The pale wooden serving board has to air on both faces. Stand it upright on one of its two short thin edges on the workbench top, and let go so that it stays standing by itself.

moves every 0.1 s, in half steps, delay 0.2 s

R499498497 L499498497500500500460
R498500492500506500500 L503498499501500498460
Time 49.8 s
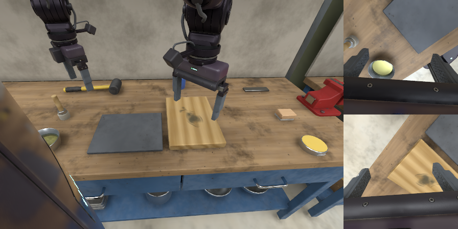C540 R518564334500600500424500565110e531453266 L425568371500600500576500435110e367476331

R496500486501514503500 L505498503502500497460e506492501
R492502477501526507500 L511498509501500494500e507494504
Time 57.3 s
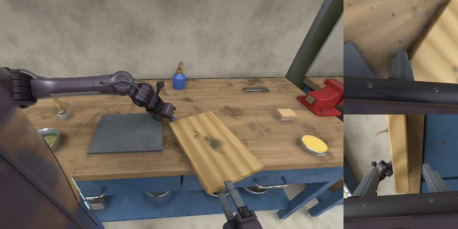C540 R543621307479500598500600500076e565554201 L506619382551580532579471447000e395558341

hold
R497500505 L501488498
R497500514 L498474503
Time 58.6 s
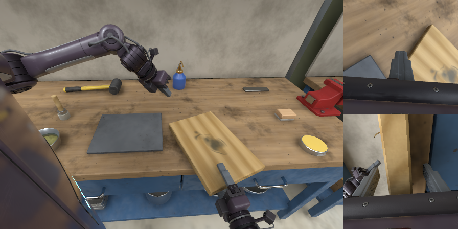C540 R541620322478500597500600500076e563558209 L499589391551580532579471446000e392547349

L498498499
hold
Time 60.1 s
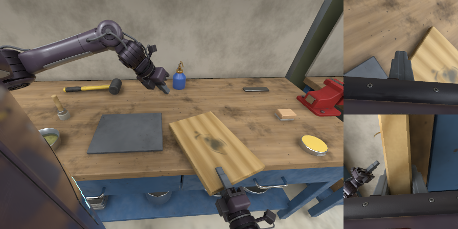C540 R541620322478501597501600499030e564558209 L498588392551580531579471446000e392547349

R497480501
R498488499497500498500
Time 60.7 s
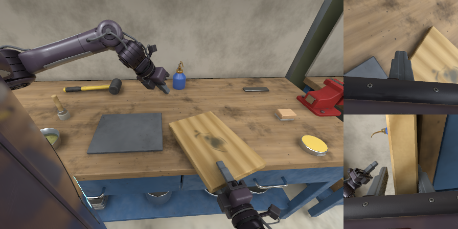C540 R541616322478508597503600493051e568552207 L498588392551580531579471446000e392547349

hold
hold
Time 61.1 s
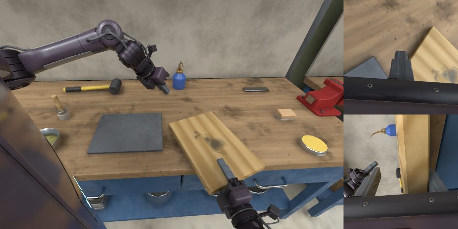C540 R541616322478507597503600493077e568552207 L498588392551580531579471446000e392547349

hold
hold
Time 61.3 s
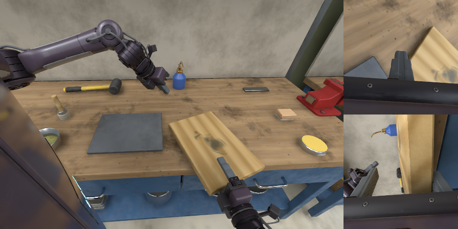C540 R541616322478508597503600493068e568552207 L498588392551580531579471446000e392547349

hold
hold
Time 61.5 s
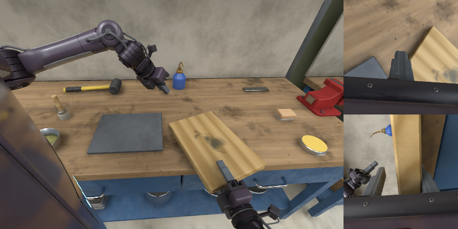C540 R541616322478508597503600493039e568552207 L498588392551580531579471446000e392547349

R500494500
R502486501495500497500
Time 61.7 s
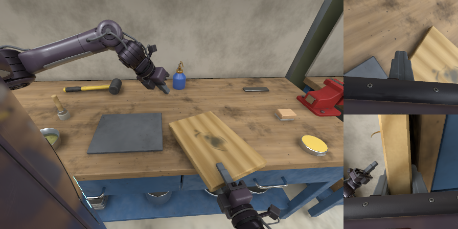C540 R541616322478507597503600493030e568552207 L498588392551580531579471446000e392547349

R504472505489498496500
R516458512483490493500e535444499
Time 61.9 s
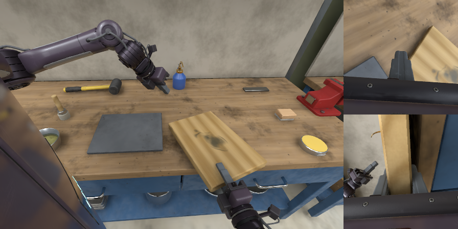C540 R541615322478508597503600493030e568552207 L498588392551580531579471446000e392547349

R530450517480484491500
R546446517481478489500
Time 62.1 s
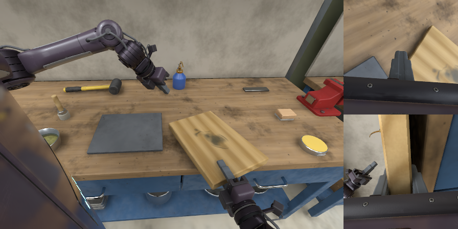C540 R542611323475515596507599486030e572545206 L498588392551580531579471446000e392547349

R557446514482474487500
R566448514482472487500
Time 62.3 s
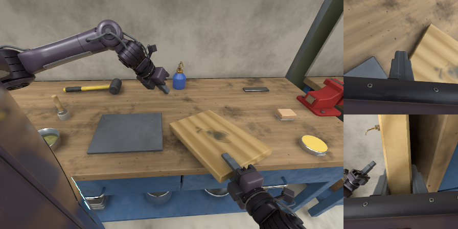C540 R546606325470522593511598481030e575541205 L498588392551580531579471446000e392547349

R567452515485472487500
R569456516487474486500
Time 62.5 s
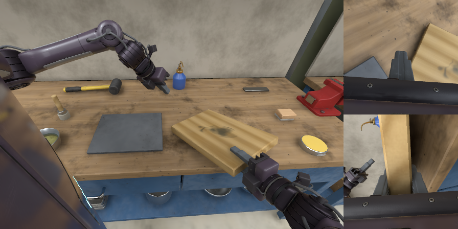C540 R554600327458532585520595474030e579530206 L498588392551580531579471446000e392547349

R568456518487474486500
R569456521488474484500
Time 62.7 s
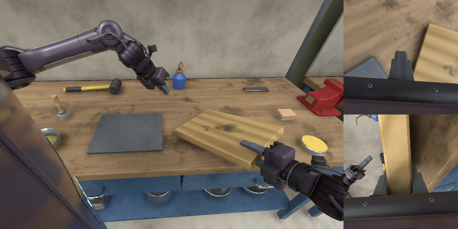C540 R561595330450538577527592472030e581525210 L498588392551580531579471446000e392547349

R567456524489476482500
R559454529490478481500
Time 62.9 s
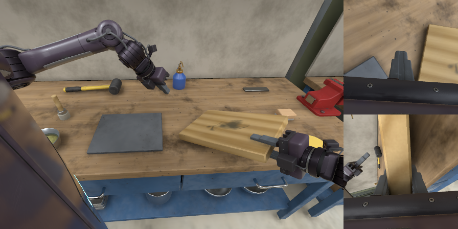C540 R569591332443545569535589471030e583521218 L498588392551580531579471446000e392547349

R551452531491478479500
R537448532491480476500
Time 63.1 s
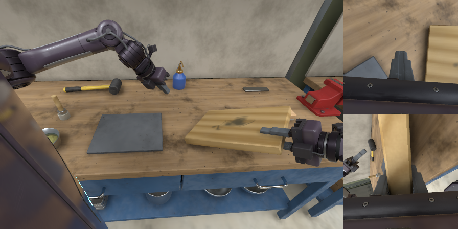C540 R574588334439550562542586472030e583518222 L498588392551580531579471446000e392547349

R518444533490484473500
R488442530488494468500
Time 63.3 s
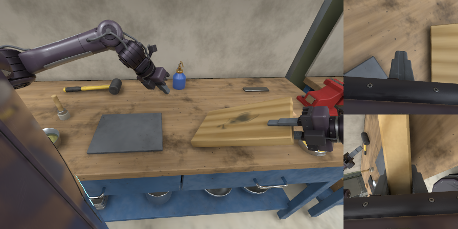C540 R579583338437557553551582473030e582512232 L498588392551580531579471446000e392547349

R460440526489502466500e486428517
R448444523488504465500e482430520
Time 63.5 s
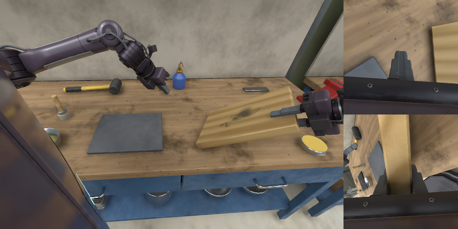C540 R580578341440566546561575473030e581505241 L498588392551580531579471446000e392547349

R441448526488504465500e476438530
R439454527488502465500e468440539
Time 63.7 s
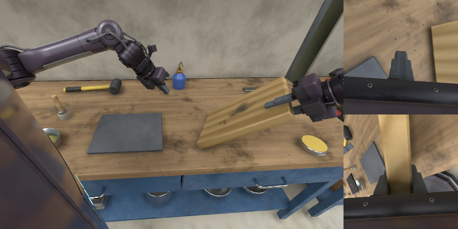C540 R574572344449575542570565469030e579497242 L498588392551580531579471446000e392547349

R436460528488502468500e461446549
R433466529488502468500e453452558
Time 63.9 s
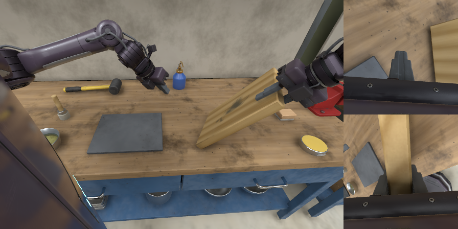C540 R567567347460583538578553466030e577489245 L498588392551580531579471446000e392547349

R429470531488502465500e440454569
R427476532488502465500e429460577
